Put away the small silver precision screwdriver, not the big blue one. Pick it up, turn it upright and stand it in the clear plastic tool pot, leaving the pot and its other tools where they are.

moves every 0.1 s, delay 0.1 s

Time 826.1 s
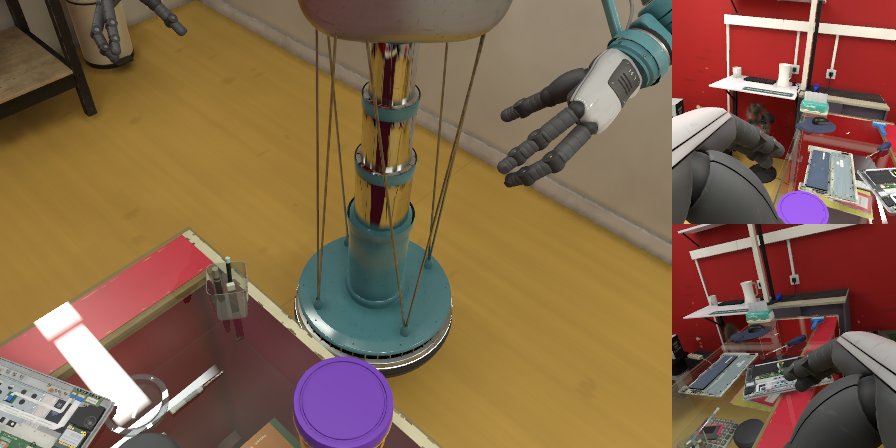C546 R426618468552560439428492431096t515488623i521606624m504606625e460600573 L547598381425566508521512597096t515512623i521394624m504394625e619590464

hold
Rm500498500
Ri498500500m500481499
Ri496500500m500456485
Ri495500500m501445462
Rm502458456
Ri498500500m502481468
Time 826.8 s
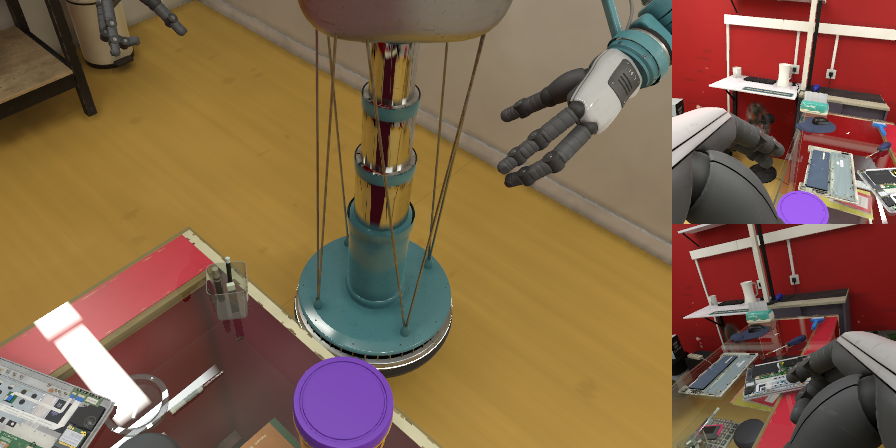C546 R426618468552560439428492431073t515488623i516605624m505548592e460600573 L547598381425566508521513597096t515512623i521394624m504394625e619590464

Rm501495486
Rm501499494
Ri499499500m500500495
R501496493500498502500t500506501i499494501m500500497 L500500500
R503491482500495506500t500511501i500489501
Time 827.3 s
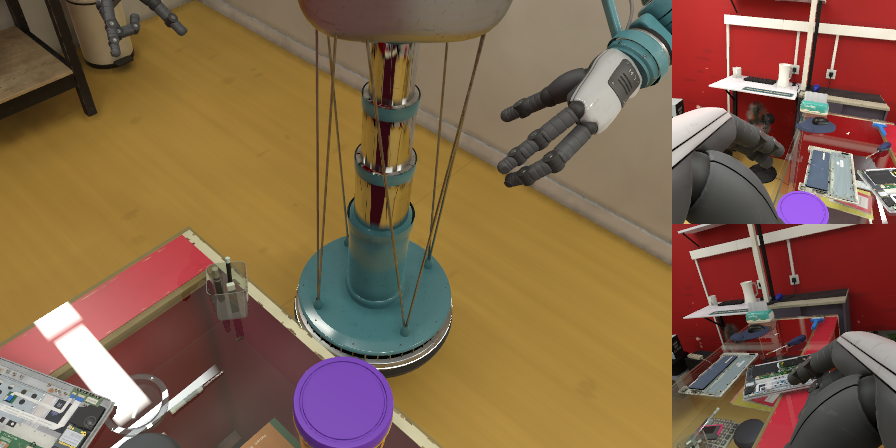C546 R426618468552560440429491430069t515489623i515603624m506543575e458600573 L547598381425566508521513597096t515512623i521394624m504394625e619590464

R505486470499491509500t500512501i500486498
R506481460499488512500t500511499i500487493
R507478452499486515500t500511493i500487485
R509476446499484517500t500512486i501488485
R510476442499483518500t500511484i501490490
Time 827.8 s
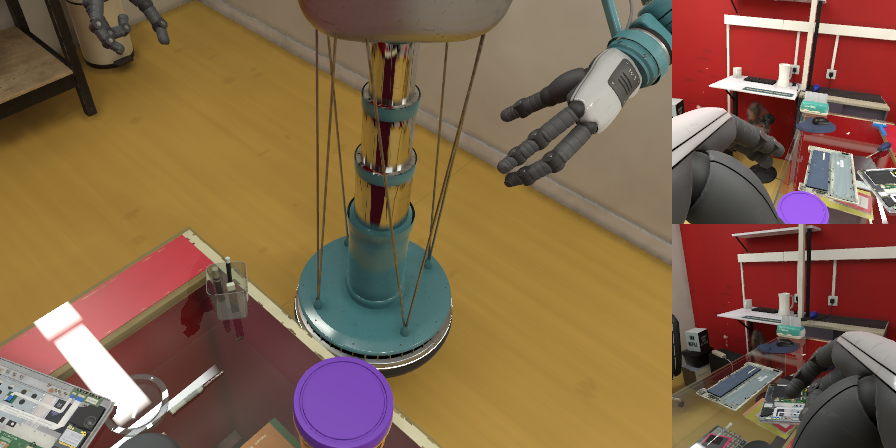C546 R429608446549572451451476416037t516509618i516579611m506543575e435604555 L547598381425566508521513597096t515512623i521394624m504394625e619590464

R510476441499483518500t501509488i502490496
R510477441498482518500t501511494i501490499
R511479440498482518500t501510498i501495500
R511481443498483518500t501510499i500495500e466469434
R510483447498484517500t500499499i500498499m500500499e477468438
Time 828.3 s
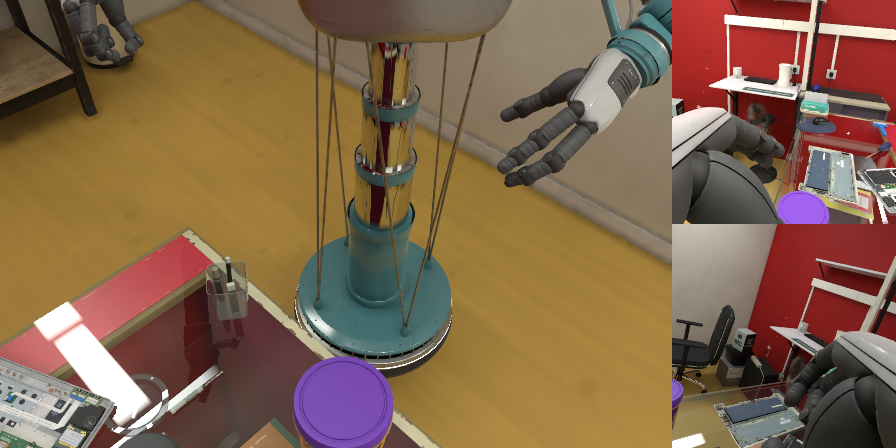C546 R434597414536586464491465407016t517525606i517568608m506543575e409593520 L547599381425566508521513597096t515512623i521394624m504394625e619590464

R509485449498484516500t499494500i500499500e488471441
R508486451498485516500t500499500i500499500e500478441
R508488451498485516500e516493438
R511489448498483517500t501504500m500500501e528496434
R514489445498481518500t501504500i500499500e532486432
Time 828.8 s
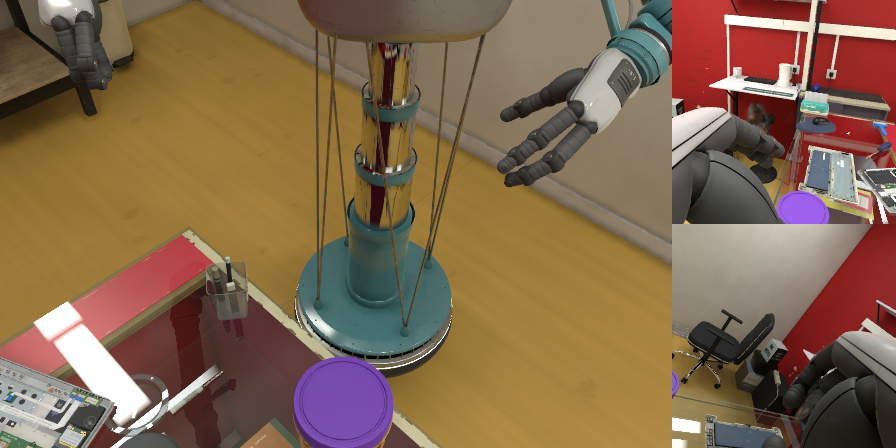C546 R437590388518594471529467410015t517525606i517566608m506543574e411583487 L547598381425566508521513597096t515512623i521394624m504394625e619590464

R514489447498481519500t500502499i500497499m500501500
R513492452498482518500t500507498i501492497m500500497
R512494460498484516500t500502500i500500501m500501500
R510496467499486513500t500502500i500499500m500500501
R509498473499488511500t500499501i499504501
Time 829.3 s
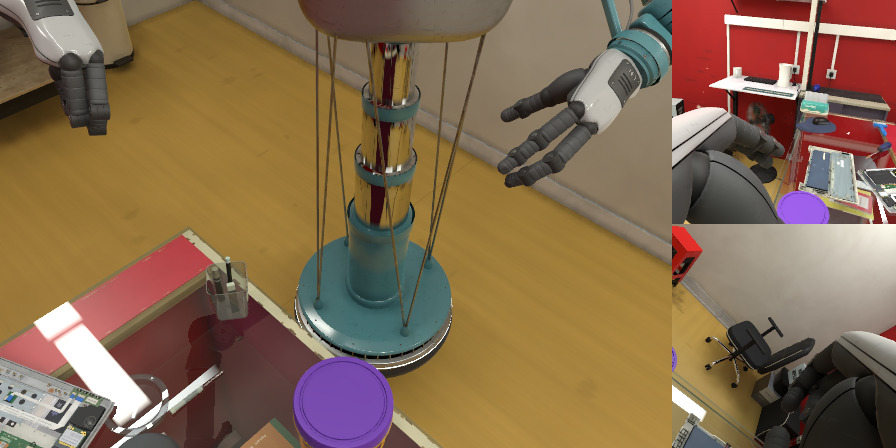C546 R441586364497596472563480425009t517529606i518563607m506544574e427569461 L547598381425566508521513597096t515512623i521394624m504394625e619590464

R507499478499491509500
R504499487499495506500
R502499495499498503500
hold
hold
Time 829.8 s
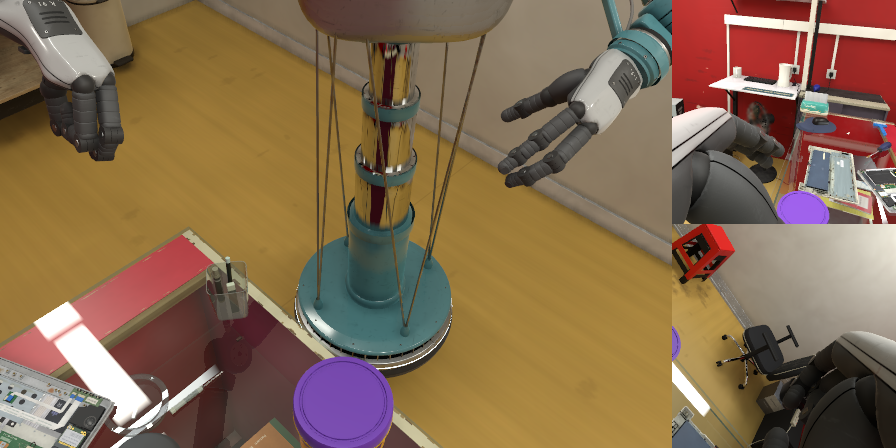C546 R442586358491595470571485431010t517529606i518565607m506544574e434562455 L547598381425566508521513597096t515512623i521394624m504394625e619590464

hold
R501502500 L500501500
R500504500e501505500 L500504500e499505500
R500508500e501509499 L500508500e498510500
R500512500e501514499 L500512500e498514500
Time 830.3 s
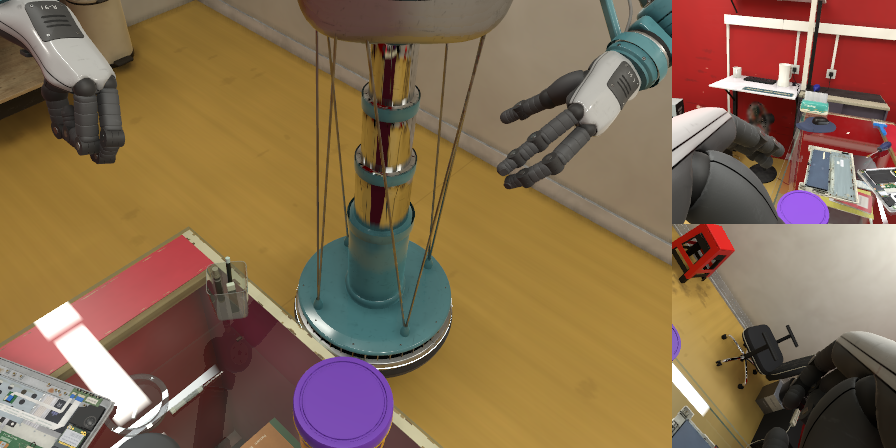C546 R442588358491595470571485431010t517529606i518565607m506544574e434564455 L547600381425566508521513597096t515512623i521394624m504394625e618592464

R500515500e501517499 L500515500e499517500
R500518500e501520499 L500519500e499520500
R501521500e500522499 L500522500e498522500
R501524500e500524499 L500524500e498524501
R500524499e500524499 L500523500e499523500
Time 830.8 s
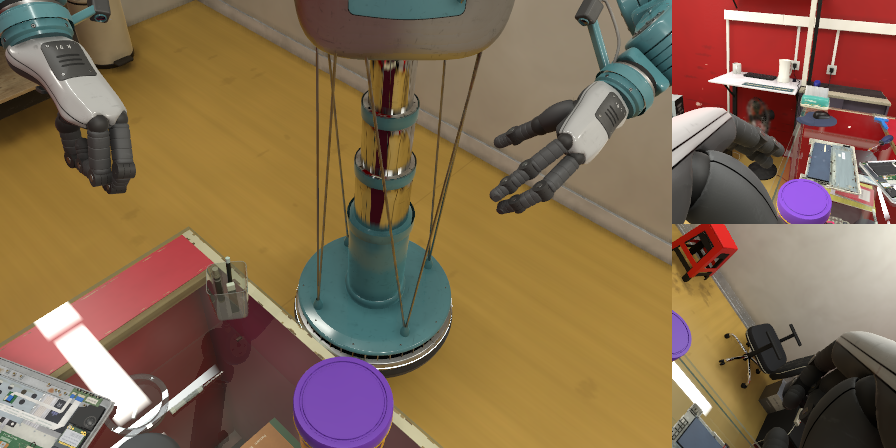C546 R442598358491595470571485431010t517529606i518565607m506544574e434576454 L547611381425566508521513597096t515512623i521394624m504394625e617603464

R500522499e500523499 L500522500e500523499
R500520500e499523499 L500520499e500522499
R499519500e499523499 L500520500e500522499
R499520500e499522499 L500519500e500522499
R500521500e499523499 L500521500e500522499
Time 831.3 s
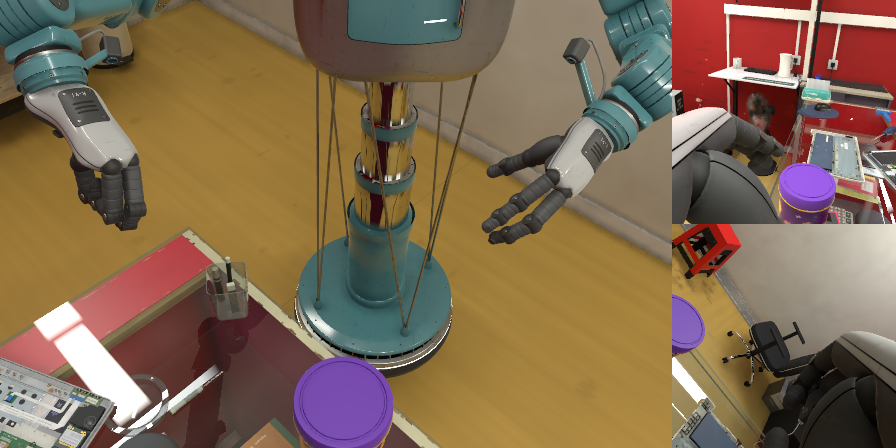C546 R442610358491595470571485431010t517529606i518565607m506544574e434588454 L547622381425566508521512597096t515512623i521394624m504394625e617615464

R501520500e499523499 L500520500e500522499
R500521500e499523499 L500521500e500522499
R500520500e499522499 L500520500e501521499
R500518500e498521498 L500518500e501520498
R500520500e498522498 L500519500e501521498
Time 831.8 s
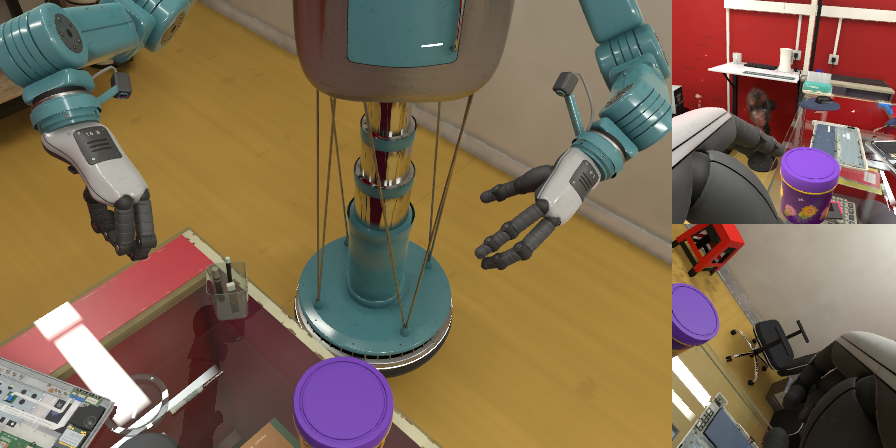C546 R442620358491595470571485431010t517529606i518565607m506544574e433600453 L547633381425566508521512597096t515512623i521394624m504394625e617627463

R500521500e498523498 L500520499e501522498
R500521500e498523498 L500521500e501523498
R499520500e498523498 L501520500e501523498
R500520500e498523498 L500520500e501523498
R500521500e498524498 L500522500e501523498
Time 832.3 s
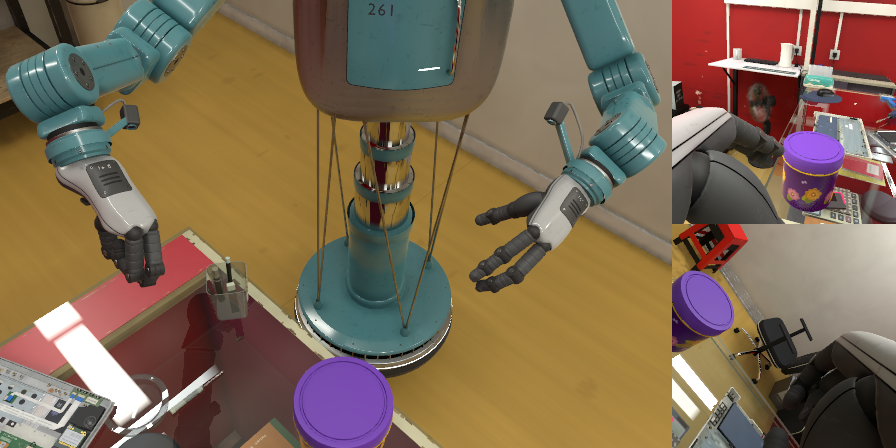C546 R442631358491595470571485431010t517529606i518565607m506544574e432613453 L547644381425566508521513597096t515512623i521394624m504394625e618639463

R500522500e498524498 L500522500501500500500e501523498
R500520500e498524498 L500521500e501523498
R500519500e498523497 L500519500e501523498
R500519500501500500500e498523497 L500519500e502522498
R500521500e498524498 L500521500e502523498
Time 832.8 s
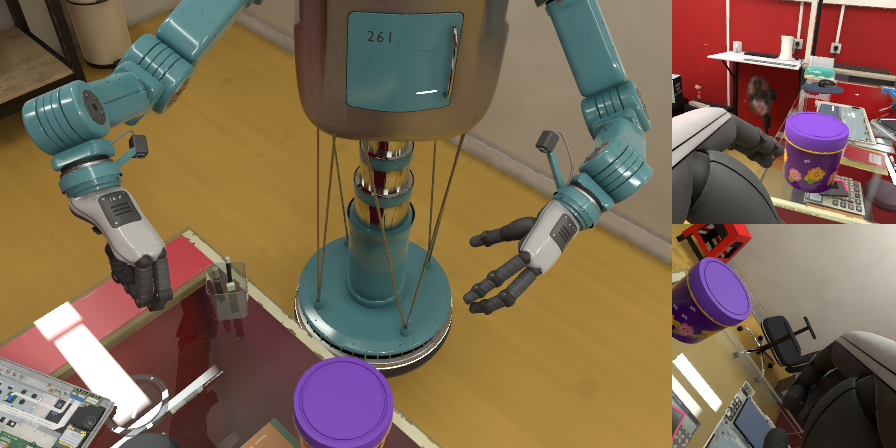C546 R442643358491595471571486431010t517529606i518565607m506544574e431626452 L547655381425566508521512597096t515512623i521394624m504394625e619651462

R500522500e497525498 L500522500e501524498
R500521500e497525498 L500520500e502524498
R500522500e497526498 L500521500e502524498
R500522500e497526498 L500521500e502524498
R500521500e496525498 L500521500e502524498
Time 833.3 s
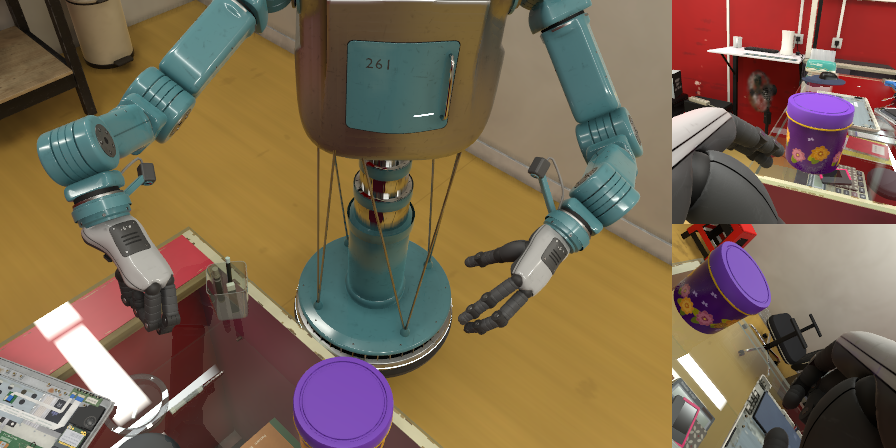C546 R442654358491595471571486431010t517529606i518565607m506544574e429640451 L547667381425566508521512597096t515512623i521394624m504394625e620664461

R500520500e496525498 L500521500e502524498
R500521500e497525498 L500521500e502524498
R500521500e497525498 L500520500e502523498
R500520500e496524498 L500520500e502523498
R500519500e496525498 L500520500e503523497
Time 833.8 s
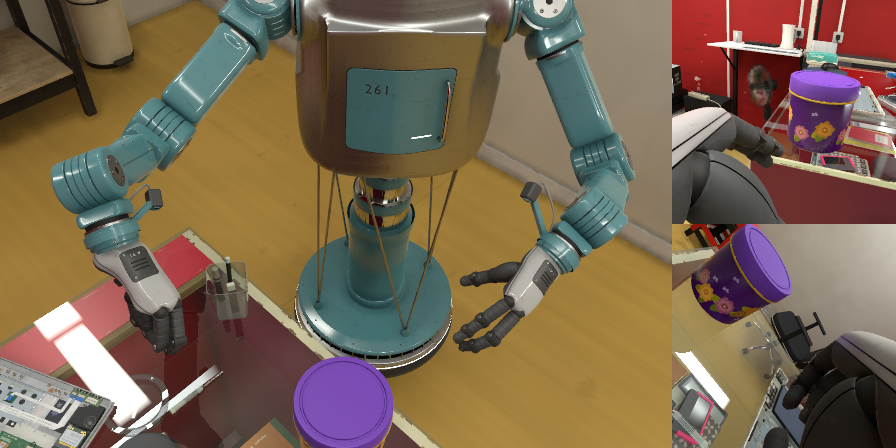C546 R442665358491595471571486431010t517529606i518565607m506544574e427653450 L547678381425566508521512597096t515512623i521394624m504394625e621677459

R500519500e496525498 L500520500e503524497
R500518500e496524497 L500517500e502523496
R500514500e496522497 L500514500499500500500e503522495
R500510500499500500500e496517498 L500511500e502517496
R500507500e497511499 L500507500e501510498
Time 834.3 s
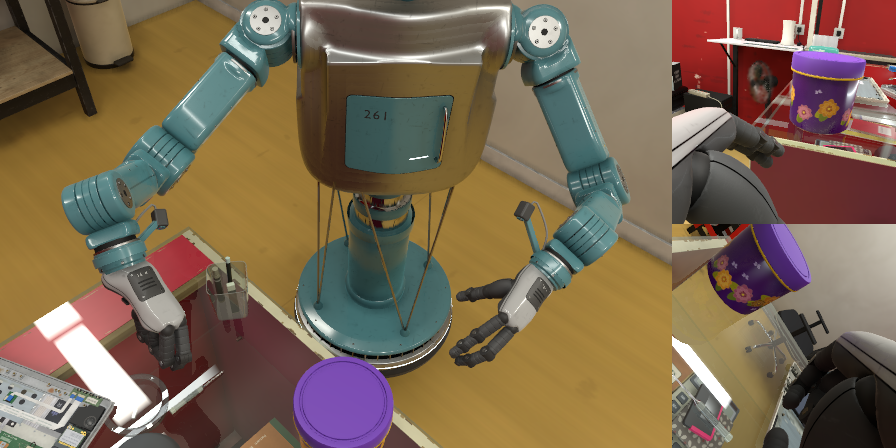C546 R442674358491595470571486431010t517529606i518565607m506544574e425665448 L547687381425566508521512597096t515512623i521394624m504394625e622689458

R500503501e499505500 L500502501e500504499
hold
hold
hold
R501506495504500498500
R502511490509500497500
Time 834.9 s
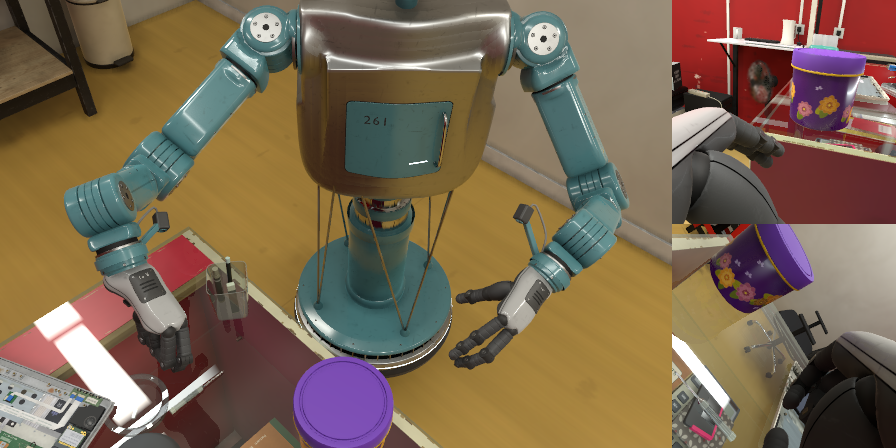C546 R442674358491595471571485431010t517529606i518565607m506544574e425666447 L547687381425566508521513597096t515512623i521394624m504394625e622690457

R502515488513500496500
R501517489514500496500
R501521489515499495500
R502524490514500496500
R502525494510500498500
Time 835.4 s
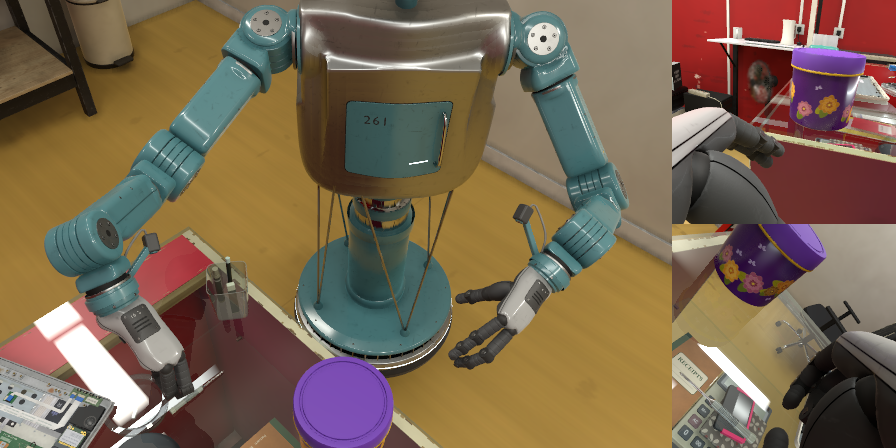C546 R443684353500600495571496430010t517529606i518565607m506544574e435654436 L547687381425566508521513597096t515512623i521394624m504394625e622690457

R501524496505500499500
R500521498
R500516498
R499509499
hold
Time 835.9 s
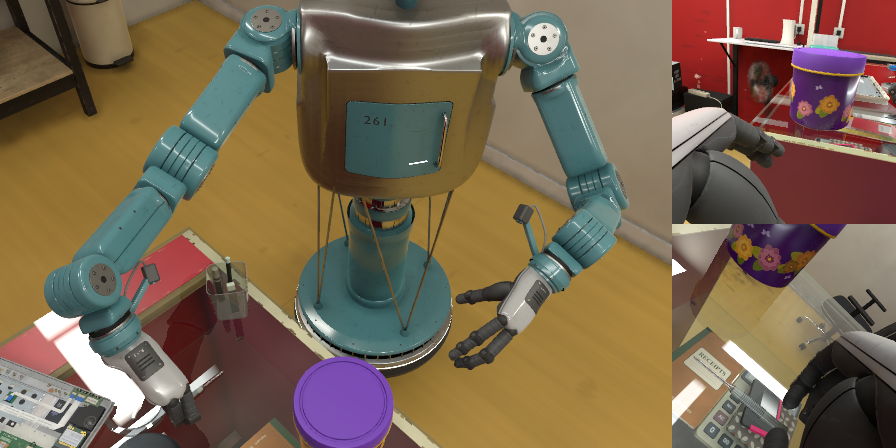C546 R444694352502600502571500429010t517529606i518565607m506544574e439653434 L547687381425566508521512597096t515512623i521394624m504394625e622690457

R500500500
hold
hold
R500502500
R500504500
R500505500
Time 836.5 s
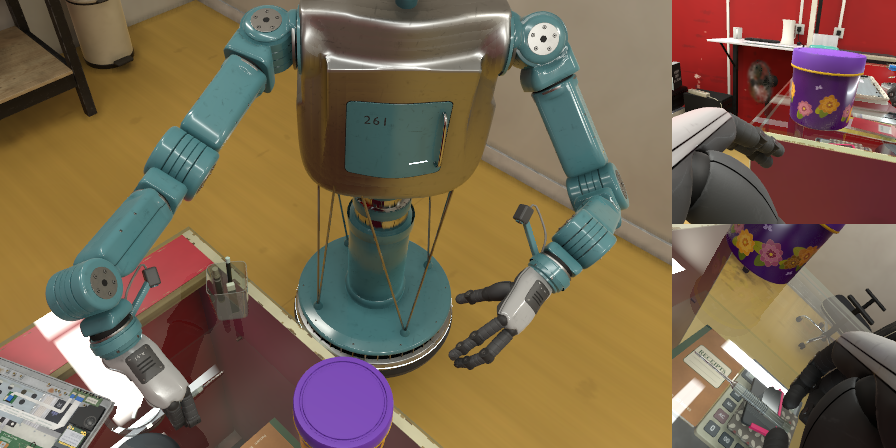C546 R444695351501600502571500429010t517529606i518565607m506544574e439653434 L547687381425566508521512597096t515512623i521394624m504394625e622690457

R500505500
R500505500
R500506500i500500501
R500500500
hold
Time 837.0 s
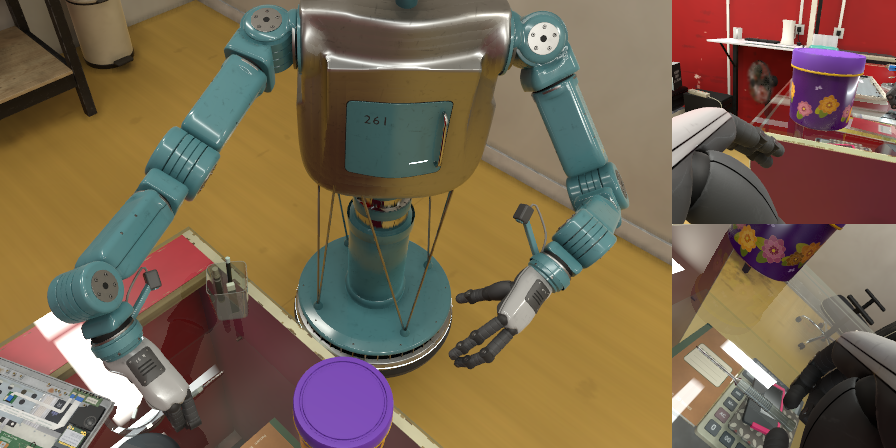C546 R444696351502600501571500429010t517529606i518565607m506544574e439653434 L547687381425566508521513597096t515512623i521394624m504394625e622690457

hold
hold
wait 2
Rt500505500i500495500
hold
hold
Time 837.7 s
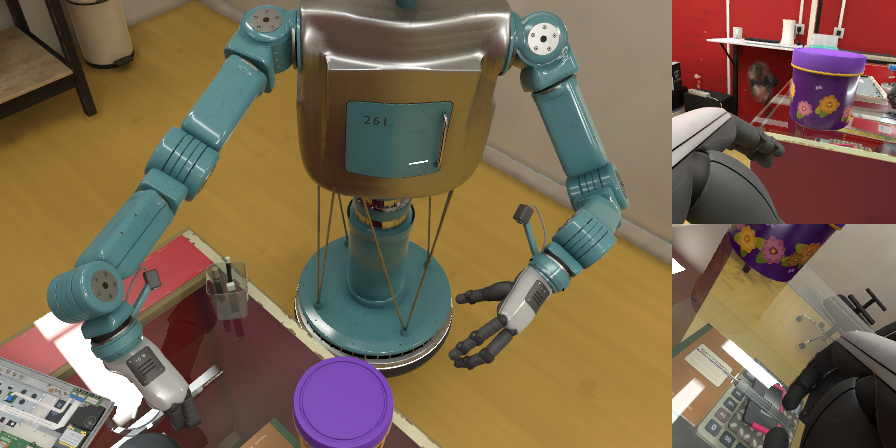C546 R444696351502600502571500429005t517532606i518561608m506544574e439653434 L547687381425566508521512597096t515512623i521394624m504394625e622690457

Ri500495500
Rt500501500
Rt500502500i500495500
Rt500503500i500496500
Rt500503500i500496500
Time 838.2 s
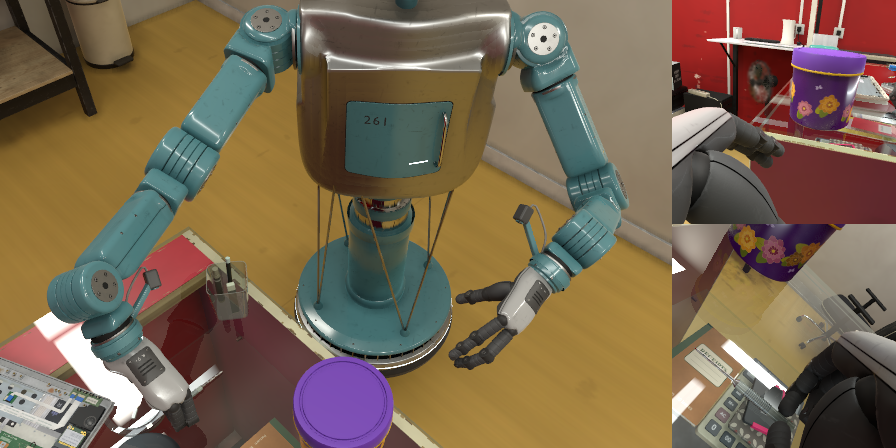C546 R444696351502600502571500429000t517535606i519555607m506544574e439653434 L547687381425566508521512597096t515512623i521394624m504394625e622690457

Rt500503500i500496500
Rt500500499i500499499
Rt501502498i501498498m500500498
R500502500t501504497i501496497m500500497
Rm500500497
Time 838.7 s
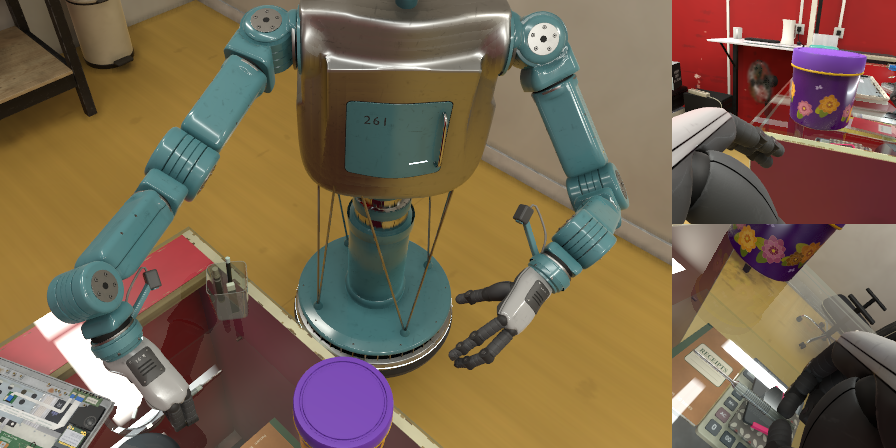C546 R444696351501600502571500429000t518536606i519554607m506544573e439653434 L547687381425566508521512597096t515512623i521394624m504394625e622690457

Rt501505498i501495498m500500497
R500502500m500500497
Rm500500497
Rm500500497
Rm500500497
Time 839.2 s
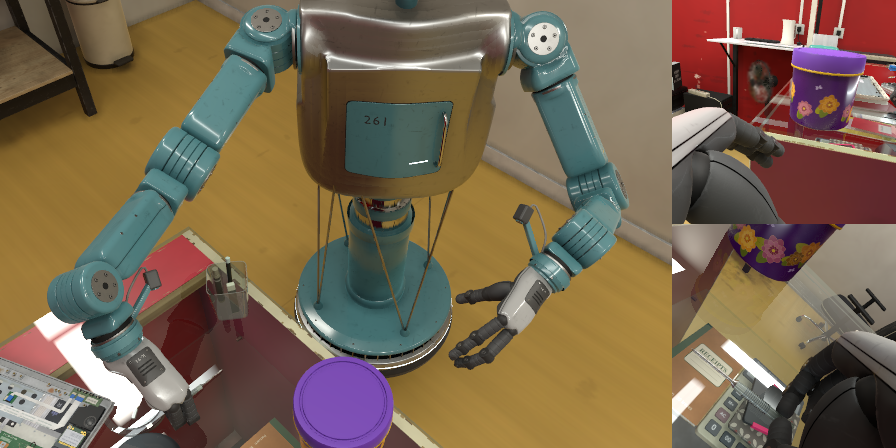C546 R444696351502600501571500429000t518537605i520553607m506544568e439653434 L547687381425566508521512597096t515512623i521394624m504394625e622690457

hold
Rm500500497
hold
hold
R500497501m500501498
R500490501
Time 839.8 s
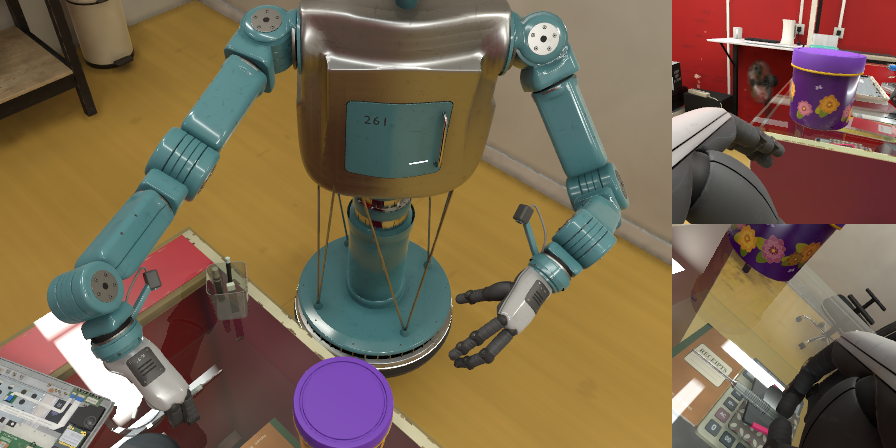C546 R444696352502600502571500429000t518537605i520553607m506544564e439653434 L547687381425566508521512597096t515512623i521394624m504394625e622690457

R500481501497499502500
R501473502493499505500
R501467505490498508500
R502462509487497511500
R504458513484496513500
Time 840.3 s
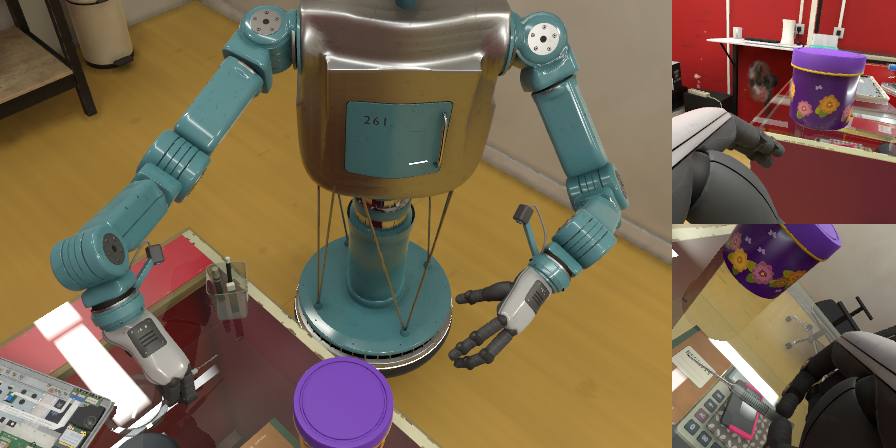C546 R444681353490599487573499431000t518537605i520553607m506545563e433659439 L547687381425566508521512597096t515512623i521394624m504394625e622690457

R505457516482495514500
R506460519481495515500
R506464521481495515500
R507468523481495515500
R507472524481495515500
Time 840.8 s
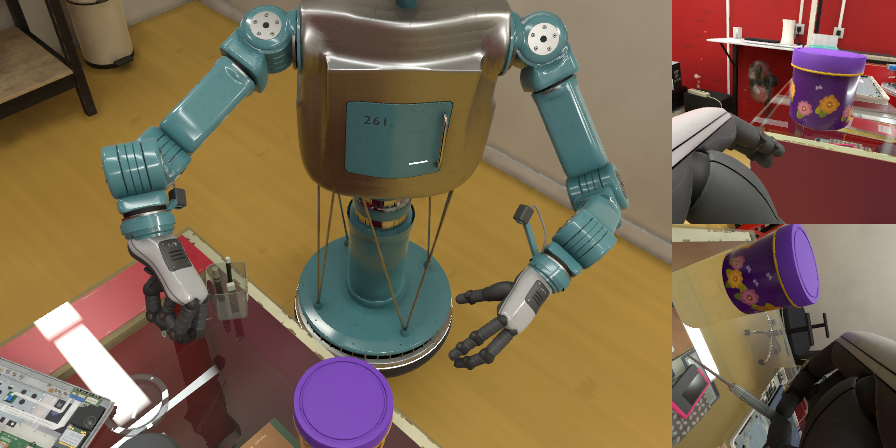C546 R446660362466582454579498439000t518537605i520553607m506545563e422663449 L547687381425566508521512597096t515512623i521394624m504394625e622690457

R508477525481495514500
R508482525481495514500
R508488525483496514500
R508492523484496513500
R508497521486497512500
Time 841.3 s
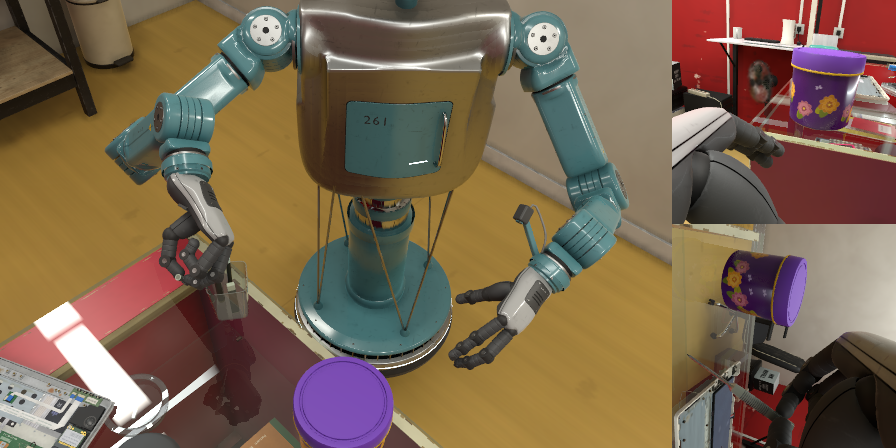C546 R450650374453551428584500446000t518537605i520553607m506545563e413667461 L547687381425566508521512597096t515512623i521394624m504394625e622690457

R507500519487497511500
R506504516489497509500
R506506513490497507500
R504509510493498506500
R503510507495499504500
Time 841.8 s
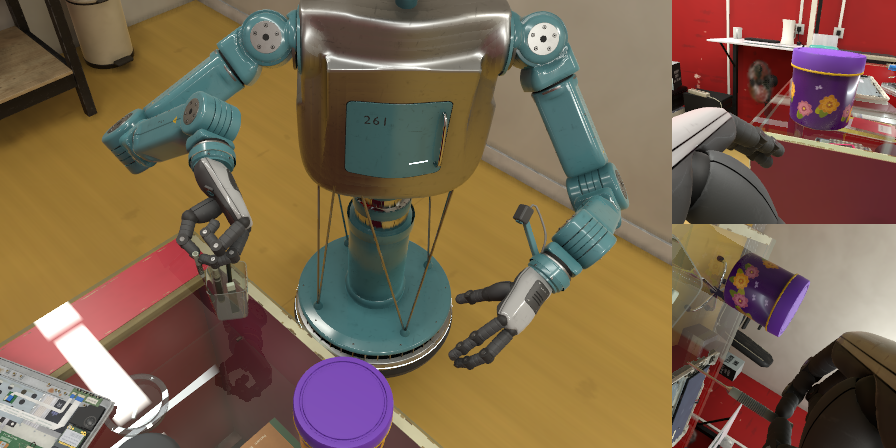C546 R453651382450527418586504449000t518537606i520554608m506545563e409671472 L547687381425566508521512597096t515512623i521394624m504394625e622690457

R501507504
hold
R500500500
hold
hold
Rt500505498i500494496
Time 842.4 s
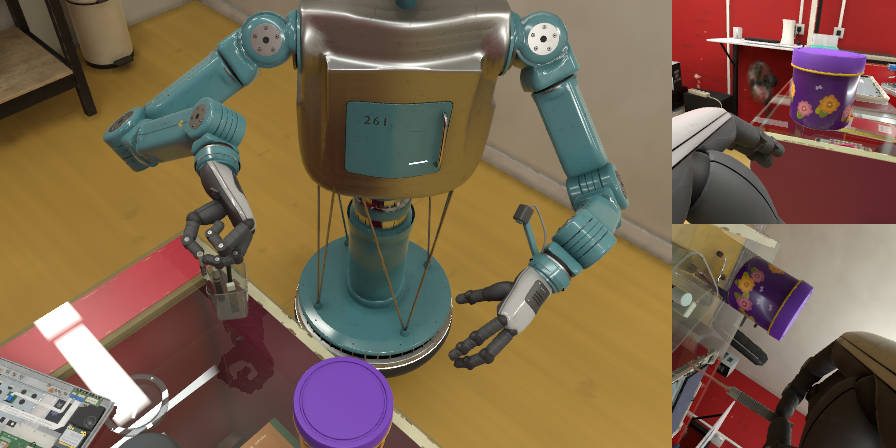C546 R453653383450525417586504450000t518537606i520554608m506545563e409672474 L547687381425566508521512597096t515512623i521394624m504394625e622690457

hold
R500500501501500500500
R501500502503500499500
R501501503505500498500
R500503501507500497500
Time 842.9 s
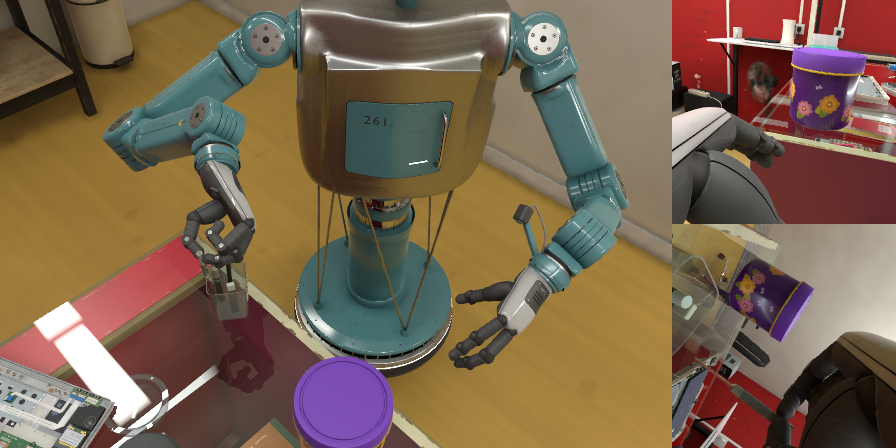C546 R454653384451528418586504450000t518536606i519553607m506545563e409671473 L547687381425566508521512597096t515512623i521394624m504394625e622690457

R499509499508501497500
R499516500508501497500
R499521502505500498500
R499524504502500499500
R500523505
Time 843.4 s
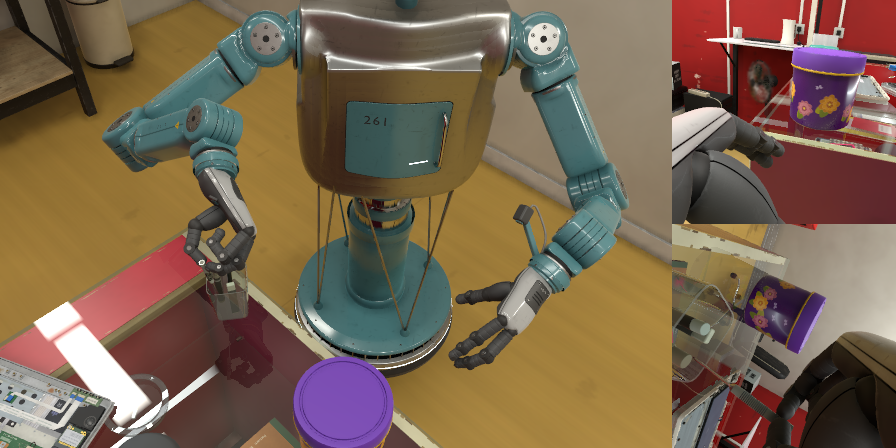C546 R453661384452539422586506450000t518536606i519553607m506545563e408672475 L547687381425566508521512597096t515512623i521394624m504394625e622690457

R501521504
R500518504
R500515503
R500512502
R500510501
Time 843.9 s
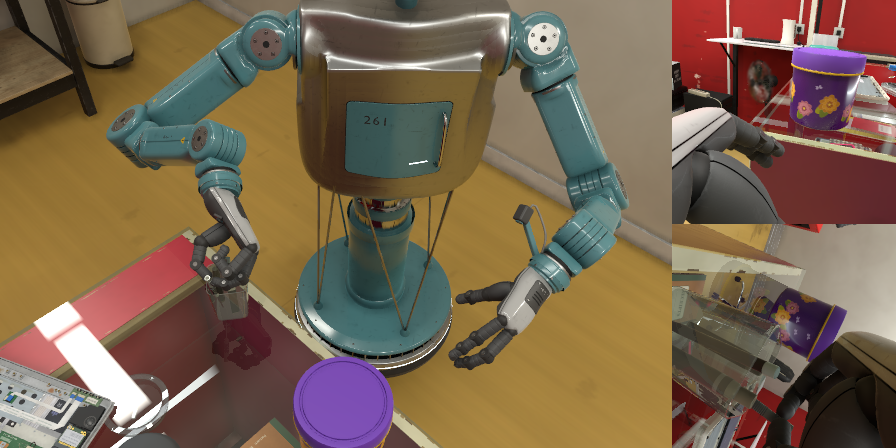C546 R454671387452539422586506450000t518536606i519553607m506545563e408676481 L547687381425566508521512597096t515512623i521394624m504394625e622690457

R500507501
R500504501
hold
hold
hold
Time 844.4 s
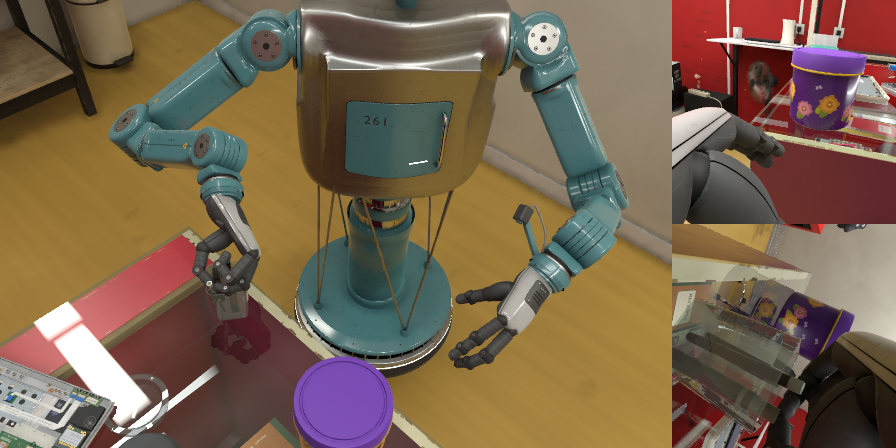C546 R454673387452540422586506450000t518536606i519553607m506545563e408676482 L547687381425566508521512597096t515512623i521394624m504394625e622690457

Rt500503499i501497498
Rt500501500i500499500
R499495499t500499500i500501500
R499489498t500498500i500502500
R500482498t500497500i500503499
R500476499t500496500i499503500
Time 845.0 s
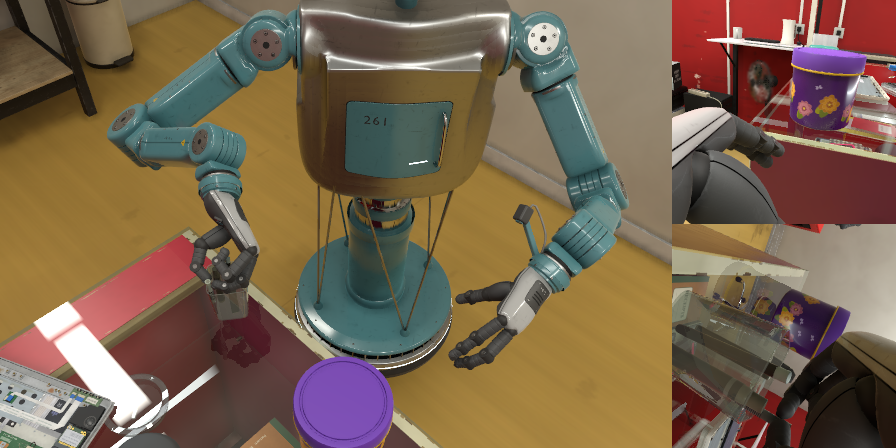C546 R453669386452540422586506450000t518535606i519555607m506545563e408675479 L547687381425566508521512597096t515512623i521394624m504394625e622690457

R500470502t500492500i499509500m500499504
R500467506t499489501i498514501m500498507
R500468510t498485502i498518500m500499508
R500472512t498486503i498516501m500500506
R500478512t498491501m500500505
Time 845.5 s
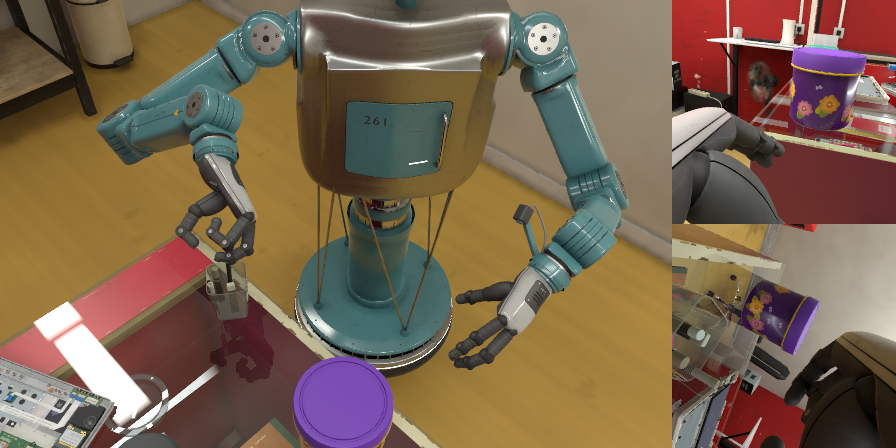C546 R453653390452540422586506450026t516518608i516575608m506543571e406667473 L547687381425566508521512597096t515512623i521394624m504394625e622690457

R501483511t499496500m500500503
R500491507
R500497502
hold
hold
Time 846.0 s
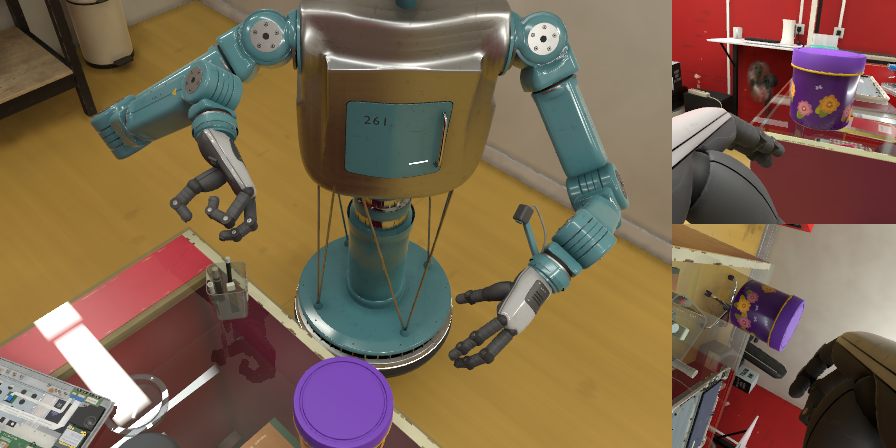C546 R454648393452540422586506450032t515515608i516579609m506543574e405664472 L547687381425566508521512597096t515512623i521394624m504394625e622690457

Rm500500501
hold
R500500500
hold
hold
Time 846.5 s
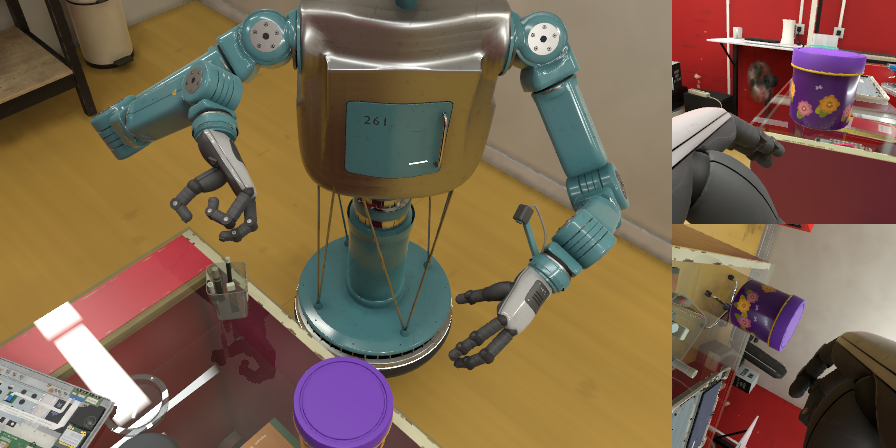C546 R454648393452540422586506450032t515515608i516579609m506543575e405664472 L547687381425566508521512597096t515512623i521394624m504394625e622690457

hold
hold
hold
hold
hold
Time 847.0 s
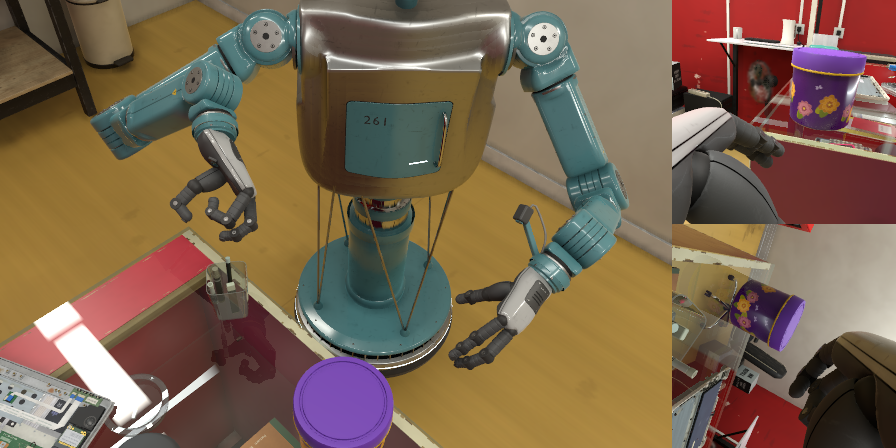C546 R454648393452540422586506450032t515515608i516579609m506543575e405664472 L547687381425566508521512597096t515512623i521394624m504394625e622690457

done
